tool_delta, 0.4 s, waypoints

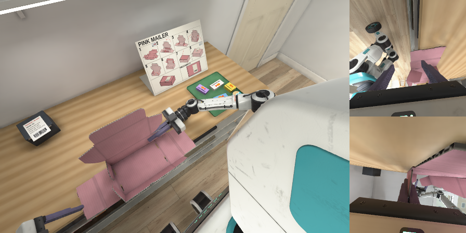R -97 699 331, -79 24 -56, 58 0 -82, 2. L -294 683 -2, 50 78 37, -58 -1 81, 95. Base. Camera 744, 2 84 54, 100 -3 0

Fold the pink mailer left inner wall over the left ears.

R502501501500500500498 L543465492501506500522 B500500500
